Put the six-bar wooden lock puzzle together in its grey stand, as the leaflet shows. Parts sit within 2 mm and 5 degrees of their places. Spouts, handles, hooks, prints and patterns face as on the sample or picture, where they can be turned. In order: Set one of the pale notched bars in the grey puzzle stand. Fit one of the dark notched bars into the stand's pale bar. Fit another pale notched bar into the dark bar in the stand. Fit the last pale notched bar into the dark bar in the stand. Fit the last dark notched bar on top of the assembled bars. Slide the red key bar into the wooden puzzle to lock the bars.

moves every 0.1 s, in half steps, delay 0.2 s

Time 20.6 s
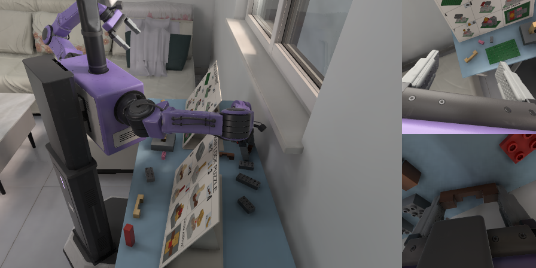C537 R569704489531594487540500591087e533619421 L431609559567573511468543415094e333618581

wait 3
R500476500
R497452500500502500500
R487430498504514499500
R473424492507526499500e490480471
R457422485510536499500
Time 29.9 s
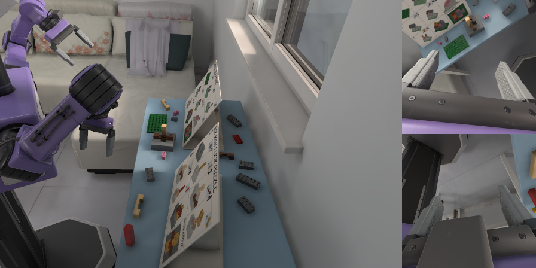C537 R415670438490594467596500472094e446578388 L392608507568573495449543426094e303618552

B501500475
R499500497 B500500464
B500500454
B500500444
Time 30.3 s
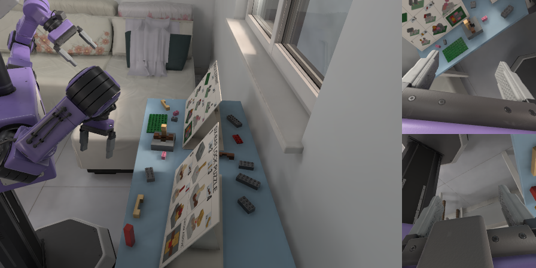C537 R417670435488594467594500467094e444578382 L398609505568573491445543428094e310618555

R501500498 L503500499 B500500437
B500500430
B500500424
B500500418
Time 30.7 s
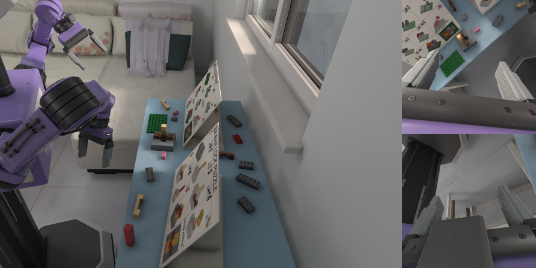C537 R418671423483594470587500451094e436578367 L411609496565573480433542439094e332618560

B500500415
B500500413
B500500412
B500500413
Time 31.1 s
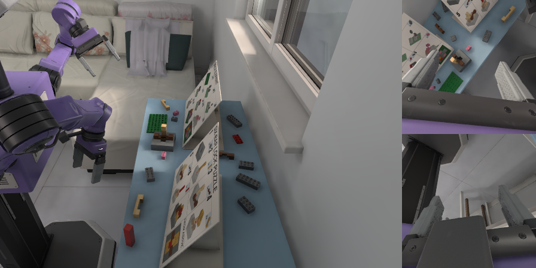C537 R415670407476594475574500432094e420578348 L425609479559573465421543456094e364618560

B500500415
B500500418
B500500422
B500500429
